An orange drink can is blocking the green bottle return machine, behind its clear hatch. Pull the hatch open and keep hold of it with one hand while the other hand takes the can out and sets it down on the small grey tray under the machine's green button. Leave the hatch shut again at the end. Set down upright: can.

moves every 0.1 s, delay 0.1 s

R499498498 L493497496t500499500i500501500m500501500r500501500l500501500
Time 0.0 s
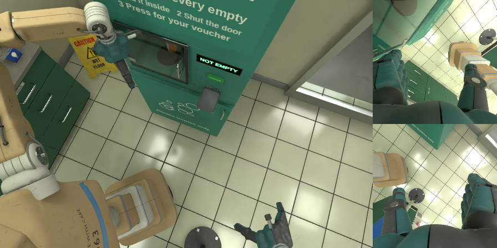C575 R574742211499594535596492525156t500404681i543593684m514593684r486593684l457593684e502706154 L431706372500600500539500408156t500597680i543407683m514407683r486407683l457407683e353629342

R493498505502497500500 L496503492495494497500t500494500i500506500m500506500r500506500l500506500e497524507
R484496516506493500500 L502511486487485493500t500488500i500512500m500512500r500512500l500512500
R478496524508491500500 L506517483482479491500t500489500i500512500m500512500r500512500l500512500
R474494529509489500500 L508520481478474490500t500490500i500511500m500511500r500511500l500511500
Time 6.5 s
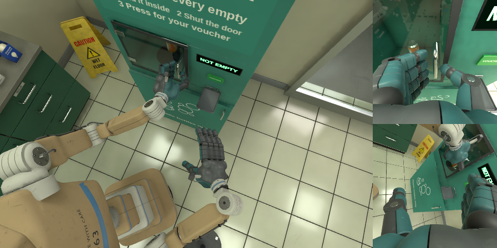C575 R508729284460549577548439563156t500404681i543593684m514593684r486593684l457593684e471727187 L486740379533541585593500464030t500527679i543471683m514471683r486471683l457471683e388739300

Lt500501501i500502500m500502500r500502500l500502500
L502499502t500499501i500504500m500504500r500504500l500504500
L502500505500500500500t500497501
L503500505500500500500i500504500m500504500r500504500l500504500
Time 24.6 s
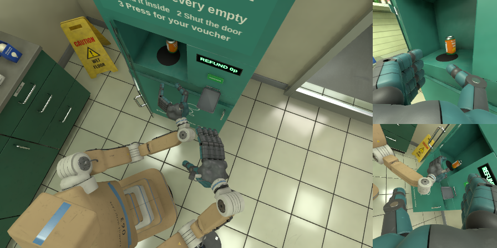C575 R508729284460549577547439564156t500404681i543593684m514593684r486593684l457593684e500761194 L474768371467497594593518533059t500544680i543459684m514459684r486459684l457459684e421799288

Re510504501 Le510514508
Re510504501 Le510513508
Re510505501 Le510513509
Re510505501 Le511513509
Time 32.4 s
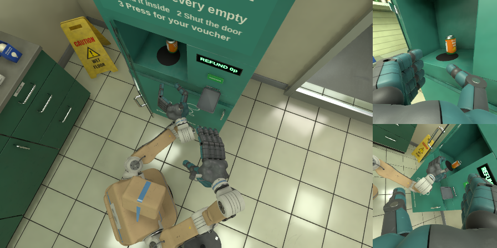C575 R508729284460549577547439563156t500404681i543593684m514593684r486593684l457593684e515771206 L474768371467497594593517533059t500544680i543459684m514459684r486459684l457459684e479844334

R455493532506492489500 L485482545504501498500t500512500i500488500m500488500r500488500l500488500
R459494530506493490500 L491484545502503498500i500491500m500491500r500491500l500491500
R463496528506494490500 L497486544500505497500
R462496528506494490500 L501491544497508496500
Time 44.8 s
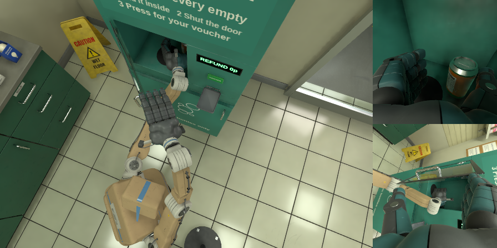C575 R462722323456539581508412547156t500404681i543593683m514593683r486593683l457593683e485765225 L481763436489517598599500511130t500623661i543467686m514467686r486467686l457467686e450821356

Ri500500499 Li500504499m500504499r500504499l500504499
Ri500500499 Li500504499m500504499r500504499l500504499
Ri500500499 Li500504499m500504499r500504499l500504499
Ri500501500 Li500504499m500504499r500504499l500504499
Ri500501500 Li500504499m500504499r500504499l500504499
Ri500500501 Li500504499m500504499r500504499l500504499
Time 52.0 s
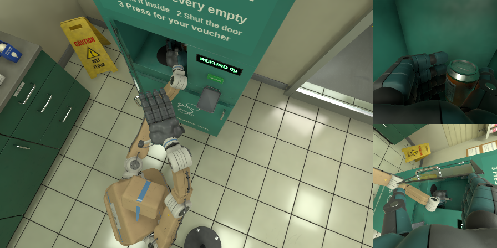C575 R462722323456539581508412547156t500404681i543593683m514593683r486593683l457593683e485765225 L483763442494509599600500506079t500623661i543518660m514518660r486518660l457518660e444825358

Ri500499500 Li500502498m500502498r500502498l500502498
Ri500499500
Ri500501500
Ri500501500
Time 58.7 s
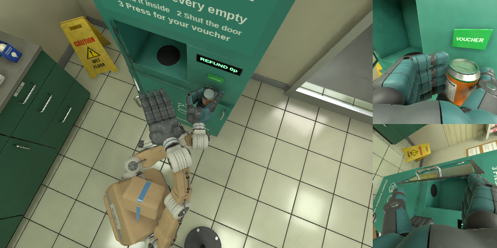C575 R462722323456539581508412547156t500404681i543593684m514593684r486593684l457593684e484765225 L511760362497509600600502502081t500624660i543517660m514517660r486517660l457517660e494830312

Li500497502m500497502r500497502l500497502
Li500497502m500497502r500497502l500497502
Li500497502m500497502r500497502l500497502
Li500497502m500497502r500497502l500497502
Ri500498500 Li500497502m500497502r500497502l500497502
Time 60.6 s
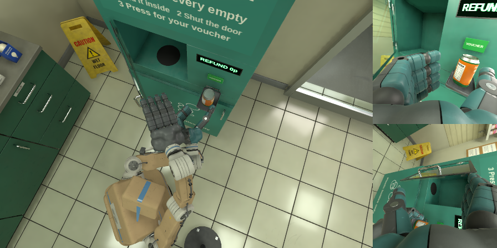C575 R465717314457540581504411546156t500404681i543593683m514593683r486593683l457593683e487762221 L497762337488493599597480511096t500624660i543502670m514502670r486502670l457502670e500844289

R514479464503499496500i500499500 L461509482506489486500i500497502m500497502r500497502l500497502
R512481468502499496500i500499500 L462508484506489486500i500497502m500497502r500497502l500497502
R509485474502499496500i500499500 L461506486506489485500i500497502m500497502r500497502l500497502
R506490480502499498500i500501500 L461504487506489485500i500497502m500497502r500497502l500497502
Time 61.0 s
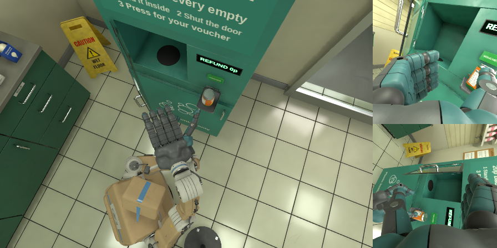C575 R472708298458539582497409541156t500404681i543593684m514593684r486593684l457593684e489757212 L480766329472488595589459521099t500624660i543499672m514499672r486499672l457499672e499853279

R503495490i500501500 L461505489506490485500i500497502m500497502r500497502l500497502
R501498497 L461504490506491485500i500497502m500497502r500497502l500497502
L460502490507492484500i500497502m500497502r500497502l500497502
L461502492508493485500i500497502m500497502r500497502l500497502
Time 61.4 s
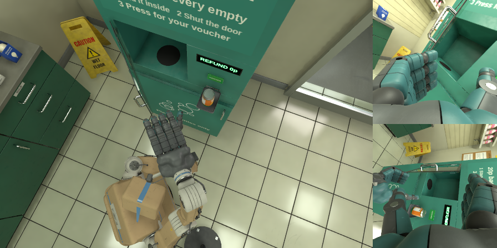C575 R474705293458538582495408540156t500404681i543594683m514594683r486594683l457594683e490755209 L463768324457487589574438527102t500624660i543496674m514496674r486496674l457496674e499855276

L463502495509494485500i500497502m500497502r500497502l500497502
L466501499509495485500i500497502m500497502r500497502l500497502
L470501502510496485500i500497502m500497502r500497502l500497502
L473501505511497485500i500497502m500497502r500497502l500497502
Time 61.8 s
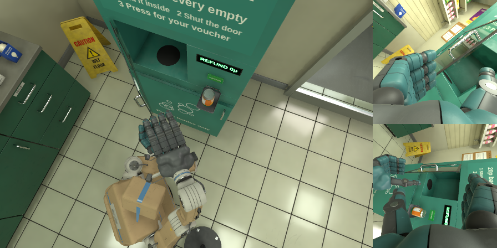C575 R474705293458538582495408540156t500404681i543594683m514594683r486594683l457594683e490755209 L446770322447487584555420523105t500624660i543492677m514492677r486492677l457492677e499855278

L477501509511499486500i500497502m500497502r500497502l500497502
L480501512511500486500i500497501m500497501r500497501l500497501
L485501515511501486500i500497501m500497501r500497501l500497501
L490500516510501488500i500497501m500497501r500497501l500497501
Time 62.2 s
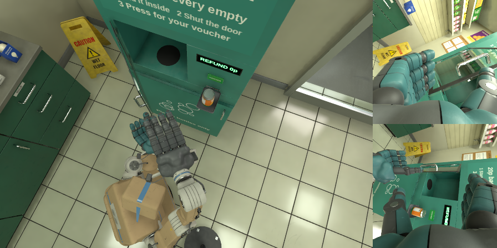C575 R474705293458538582495408540156t500404681i543594683m514594683r486594683l457594683e490755209 L436771326443486581535407509109t500624660i543489679m514489679r486489679l457489679e497854292

L495499509506501493500i500497501m500497501r500497501l500497501
L498499502i500496501m500496501r500496501l500496501
L500498498
R499499497 Li500496501m500496501r500496501l500496501
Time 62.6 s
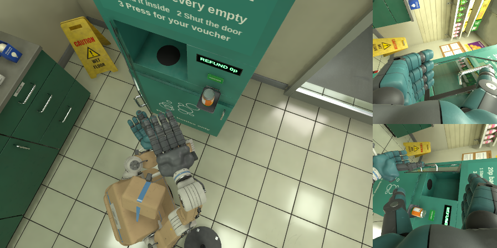C575 R474705293458538582495408540156t500404681i543594683m514594683r486594683l457594683e490755209 L433772331442484580524403499112t500624660i543486680m514486680r486486680l457486680e494854305

Li500496501m500496501r500496501l500496501
hold
Li500496501m500496501r500496501l500496501
hold
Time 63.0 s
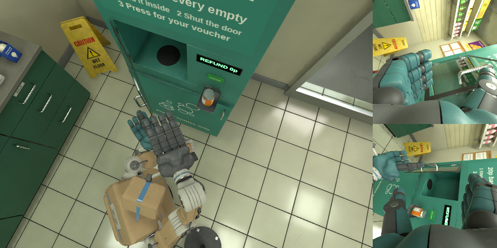C575 R474705293458538582495408540156t500404681i543594683m514594683r486594683l457594683e490755209 L433772331442485580524403499118t500624660i543480681m514480681r486480681l457480681e494853305

Li500496501m500496501r500496501l500496501
L500499498i500496501m500496501r500496501l500496501
hold
L499498498i500496501m500496501r500496501l500496501
hold
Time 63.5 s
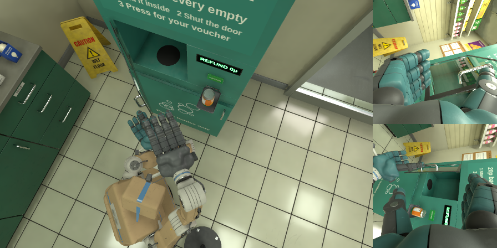C575 R474705293458538582495408540156t500404681i543594683m514594683r486594683l457594683e490755209 L433772331442485580524403499122t500624660i543476682m514476682r486476682l457476682e494854304

hold
L504499509504502495500i500498501m500498501r500498501l500498501
L509500521508504490500
L514500528509505489500
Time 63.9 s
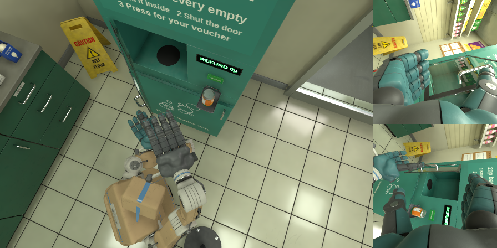C575 R474705293458538582495408540156t500404681i543594683m514594683r486594683l457594683e490755209 L434772333443484581521402496124t500624660i543474683m514474683r486474683l457474683e493854308

L520499530509506489500
L525498532508506490500
L527498535507506491500
L527498537505506492500i500499500m500499500r500499500l500499500
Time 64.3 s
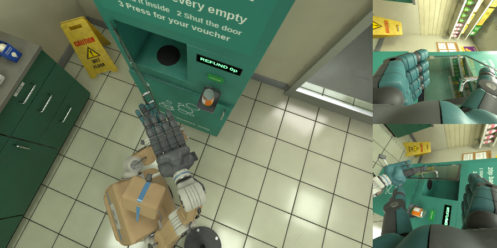C575 R474705293458538582495408540156t500404681i543594683m514594683r486594683l457594683e490755209 L443773347446482582504402482125t500624660i543473683m514473683r486473683l457473683e481856328

L526498537503505494500
L524498535502504496500
L521498533501503497500
L518498529501503497500
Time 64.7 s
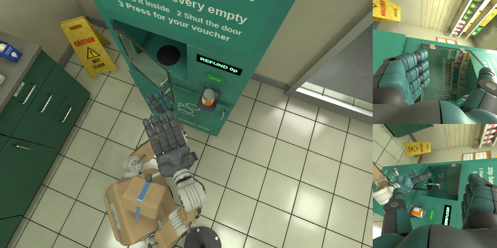C575 R474705293458538582495408540156t500404681i543594683m514594683r486594683l457594683e490755209 L454773364449482584493403475126t500624660i543472683m514472683r486472683l457472683e468855341

L515498524501503498500i500501500m500501500r500501500l500501500
L511498517
L507498511500502499500
L505497508
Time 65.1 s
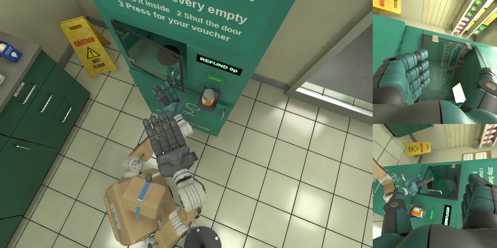C575 R474705293458538582495408540156t500404681i543594683m514594683r486594683l457594683e490755209 L461773375450483585489404474126t500624660i543472683m514472683r486472683l457472683e462853346

L505497507
L505498507501501500500i500499500m500499500r500499500l500499500
L504498507501501499500
L504498508
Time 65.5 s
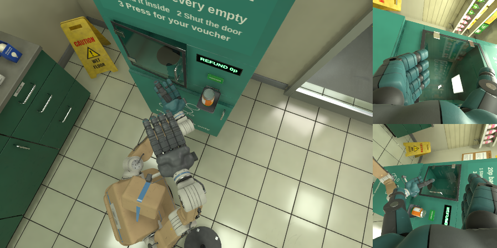C575 R474705293458538582495408540156t500404681i543594683m514594683r486594683l457594683e490755209 L463773379451483585488404474125t500624660i543473683m514473683r486473683l457473683e461852347

L504498508
L502498504
hold
L501498501
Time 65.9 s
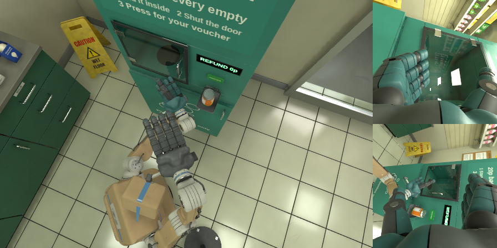C575 R474705293458538582495408540156t500404681i543594683m514594683r486594683l457594683e490755209 L465773382451483586487404474126t500624660i543472683m514472683r486472683l457472683e460852348

hold
L500498499t500479513i500465503m500465503r500465503l500460502
L497498492t500462520i500447501m500447501r500447501l500434497
L493499483500499499500t500470517i500452501m500452501r500452501l500436496
L490505477499498499500t500487510i500457497m500457497r500457497l500434485
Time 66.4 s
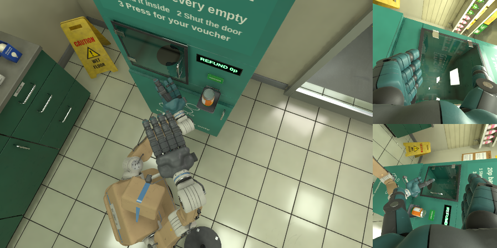C575 R474705293458538582495408540156t500404681i543594683m514594683r486594683l457594683e490755209 L463773378452484586486404474146t500600675i543428686m514428686r486428686l457428686e462852347

L484499466502497498500t500494506l500470493
R496497495501500499500 L481495460502497498500t500499503l500487497
R497497494 L482496463501497498500t500500501l500499500
L489498478l500501501
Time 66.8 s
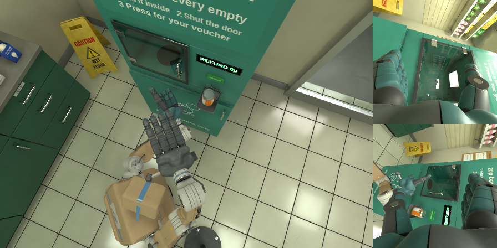C575 R473705293458538582494408540156t500404681i543594683m514594683r486594683l457594683e490755209 L457773365449483584485405472156t500596680i543405683m514405683r486405683l457405683e468854341

Ll500501500
hold
hold
hold
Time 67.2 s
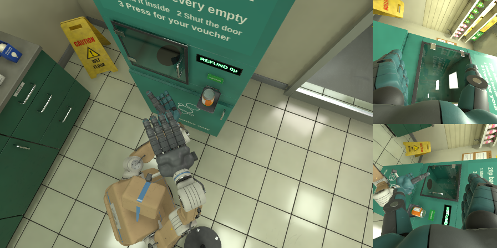C575 R474705293458538582494408540156t500404681i543594683m514594683r486594683l457594683e490755209 L456773362448484584485405472156t500597680i543407684m514407684r486407684l457407684e472855338

hold
L500498498
hold
hold
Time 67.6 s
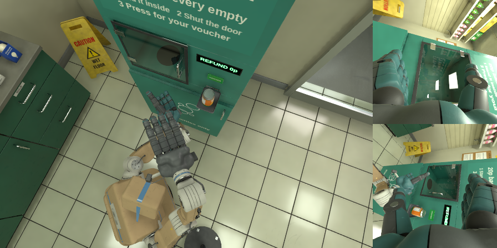C575 R474705293459538583494408540156t500404681i543594683m514594683r486594683l457594683e490755209 L456773362447484583485405472156t500597680i543407684m514407684r486407684l457407684e472855338

hold
hold
hold
hold
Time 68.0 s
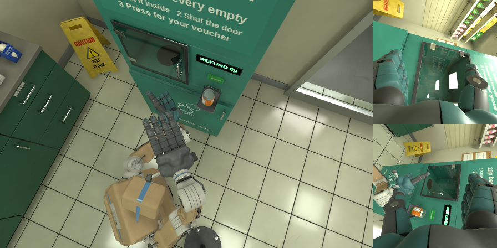C575 R474705293459538583494408540156t500404681i543594683m514594683r486594683l457594683e490755209 L456773362447484583485405472156t500597680i543407684m514407684r486407684l457407684e472855338

hold
hold
hold
hold
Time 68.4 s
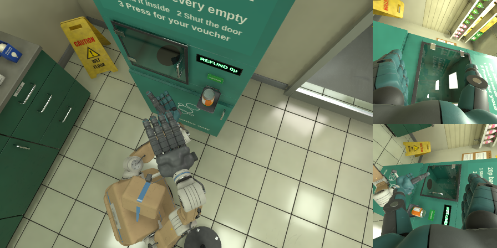C575 R474705293459538583494408540156t500404681i543594683m514594683r486594683l457594683e490755209 L456773362447483583485405472156t500597680i543407684m514407684r486407684l457407684e472855338

done
